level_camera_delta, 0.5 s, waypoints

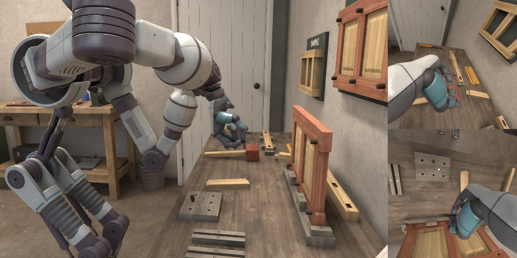R 156 249 901, 74 52 -41, -29 81 51, 0, tips 25 42 135, 28 69 136, 9 56 78. L 180 208 1337, 69 68 -26, -19 -18 -97, 12, tips 24 -35 133, 26 -81 136, 9 -54 93. Base. Camera 466, -1 22 98, 100 2 0

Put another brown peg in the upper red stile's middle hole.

R551483504474438484501t502511495i502489493m500499501 L500500500500500500499t501500500i500500501m500500499 B500500500
